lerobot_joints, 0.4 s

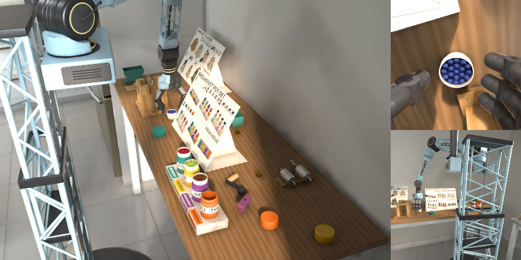R joints -40 74 17 96 -56 20 -69, 434 511 65, 0 0 -100, -98 19 0, 66, tips 0 -46 176, 30 43 178, 0 44 178, -30 43 178. Torso joints 875. Base. Camera 157 -1294 969, 18 85 -50, 97 -23 -3
{"j1.pos": -40.0, "j2.pos": 73.6, "j3.pos": 17.4, "j4.pos": 95.5, "j5.pos": -56.3, "j6.pos": 20.2, "j7.pos": -69.4, "grip.pos": 43, "thumb_x.pos": 0.0, "thumb_y.pos": -45.7, "thumb_z.pos": 175.9, "index_x.pos": 30.3, "index_y.pos": 43.0, "index_z.pos": 178.0, "middle_x.pos": 0.0, "middle_y.pos": 43.6, "middle_z.pos": 178.1, "ring_x.pos": -30.3, "ring_y.pos": 43.2, "ring_z.pos": 178.1, "t1.pos": 875.1, "forward.pos": 0.0, "left.pos": 0.0, "turn_left.pos": 0.0}

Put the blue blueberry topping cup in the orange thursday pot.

{"j1.pos": -40.0, "j2.pos": 74.0, "j3.pos": 17.4, "j4.pos": 95.1, "j5.pos": -56.4, "j6.pos": 20.2, "j7.pos": -69.4, "grip.pos": 43, "thumb_x.pos": 0.0, "thumb_y.pos": -46.1, "thumb_z.pos": 175.9, "index_x.pos": 30.3, "index_y.pos": 43.9, "index_z.pos": 178.0, "middle_x.pos": 0.0, "middle_y.pos": 44.0, "middle_z.pos": 178.2, "ring_x.pos": -30.3, "ring_y.pos": 43.6, "ring_z.pos": 178.1, "t1.pos": 875.1, "forward.pos": 0.1, "left.pos": 0.0, "turn_left.pos": 0.0}
